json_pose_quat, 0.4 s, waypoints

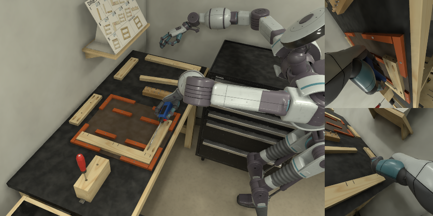R 732 -707 107, 24 11 -96, 89 38 27, 5, tips 63 104 96, 30 130 153, 6 130 154. L 702 -2 75, 26 93 -27, -80 37 48, 35, tips 22 -31 153, 29 -87 155, 6 -87 154. Base. Camera 613 1142 1154, 7 -74 -66, -99 -11 3
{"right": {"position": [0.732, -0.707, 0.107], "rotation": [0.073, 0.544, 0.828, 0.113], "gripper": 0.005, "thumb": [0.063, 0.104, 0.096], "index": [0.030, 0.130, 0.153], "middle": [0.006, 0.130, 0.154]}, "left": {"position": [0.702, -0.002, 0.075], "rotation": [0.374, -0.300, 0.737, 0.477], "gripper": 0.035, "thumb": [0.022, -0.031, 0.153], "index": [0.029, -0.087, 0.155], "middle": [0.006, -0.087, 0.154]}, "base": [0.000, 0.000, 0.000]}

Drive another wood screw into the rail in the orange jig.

{"right": {"position": [0.731, -0.707, 0.107], "gripper": 0.006, "thumb": [0.062, 0.103, 0.095], "index": [0.030, 0.130, 0.154]}, "left": {"position": [0.711, 0.030, 0.066], "rotation": [0.373, -0.301, 0.738, 0.476], "gripper": 0.020, "thumb": [0.023, -0.065, 0.142], "index": [0.029, -0.063, 0.148], "middle": [0.006, -0.074, 0.151]}, "base": [0.000, 0.000, -0.001]}
